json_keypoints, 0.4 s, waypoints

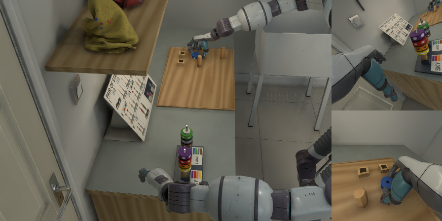R 694 -584 19, 26 27 -93, 79 -61 5, 24, tips 24 27 134, 25 88 135, 9 54 80. L 765 485 145, 17 -18 -97, -67 70 -25, 119, tips 22 14 152, 30 -130 154, 6 -130 154. Base. Camera 601 1229 1225, 12 -73 -67, -99 -12 -4
{"right": {"points": [662.5, -616.3, 130.6, 676.9, -570.7, 18.4, 711.5, -597.7, 20.5], "thumb": [24.5, 26.8, 133.5], "index": [25.0, 88.0, 135.0], "middle": [8.7, 54.2, 79.5]}, "left": {"points": [744.1, 507.5, 261.1, 718.6, 534.2, 127.5, 811.2, 436.7, 162.6], "thumb": [21.6, 13.6, 151.9], "index": [29.9, -129.6, 153.6], "middle": [5.8, -130.2, 154.5]}, "base": [0.0, 0.0, 0.000]}

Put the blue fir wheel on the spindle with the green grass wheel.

{"right": {"points": [665.4, -575.2, 197.1, 682.3, -532.3, 85.3, 706.7, -548.7, 86.6], "thumb": [25.1, 35.2, 130.8], "index": [26.3, 79.0, 132.2], "middle": [8.7, 56.2, 78.9]}, "left": {"points": [743.9, 507.7, 261.4, 718.5, 534.4, 127.7, 811.1, 436.9, 162.9], "middle": [5.8, -130.1, 154.5]}, "base": [-0.1, 0.1, 0.000]}
